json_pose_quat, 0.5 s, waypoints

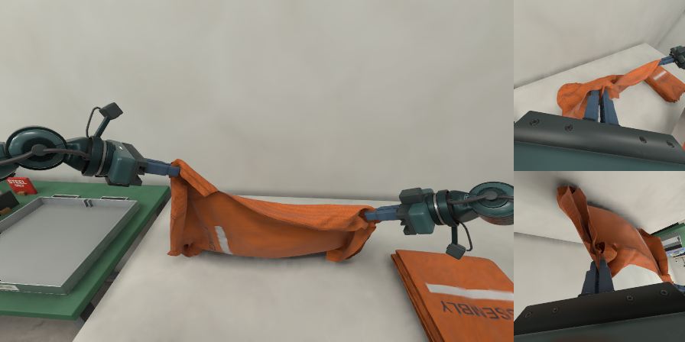R 529 -255 1060, 51 62 -60, -78 63 0, 4. L 517 214 1179, 60 -62 -51, -72 -69 0, 5. Base. Head 3 30. Camera 120 5 1411, 86 5 -50, 5 -100 0
{"right": {"position": [0.529, -0.255, 1.060], "rotation": [0.407, -0.385, 0.806, 0.191], "gripper": 0.004}, "left": {"position": [0.517, 0.214, 1.179], "rotation": [0.195, 0.799, -0.340, 0.456], "gripper": 0.005}, "base": [0.000, 0.000, 0.000], "head": [0.053, 0.523]}

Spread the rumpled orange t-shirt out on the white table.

{"right": {"position": [0.484, -0.256, 1.020], "rotation": [0.376, -0.413, 0.806, 0.195], "gripper": 0.000}, "left": {"position": [0.466, 0.215, 1.138], "rotation": [0.200, 0.801, -0.373, 0.424], "gripper": 0.000}}
